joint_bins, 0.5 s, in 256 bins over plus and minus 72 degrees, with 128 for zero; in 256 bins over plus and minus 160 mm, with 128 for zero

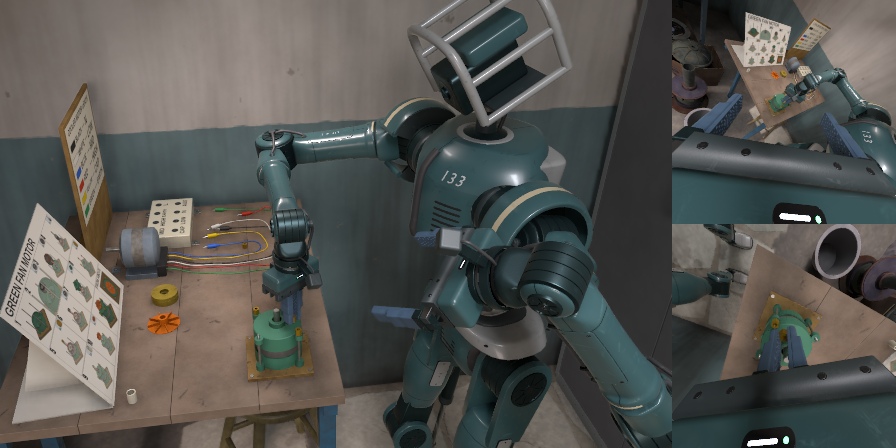R joints 81 27 -91 110 -100 87 -34, 388 -58 151, 1 0 -100, 89 46 1, 11. L joints 14 74 37 107 -47 90 -2, 346 343 505, 39 -81 -43, -72 -56 40, 110. Torso joints 497. Base. Camera 653 940 973, -29 -81 -51, -94 34 0

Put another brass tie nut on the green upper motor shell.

129 156 128 149 128 127 88 0 128 128 128 128 128 128 128 255 128 128 128 128
